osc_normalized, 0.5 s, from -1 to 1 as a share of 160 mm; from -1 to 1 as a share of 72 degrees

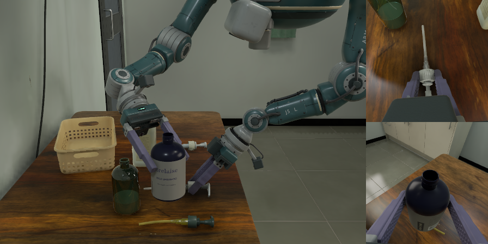R 391 -9 154, 12 84 -53, 99 -14 0, 70. L 256 -62 18, 47 -44 -77, -69 -73 0, 26. Camera 838 476 482, -67 -66 -35, -70 71 0

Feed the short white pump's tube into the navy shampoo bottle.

[0.000, 0.000, 0.000, 0.000, 0.000, 0.000, -0.50, -0.012, 0.068, 0.142, -0.011, 0.011, 0.016, 1.00]
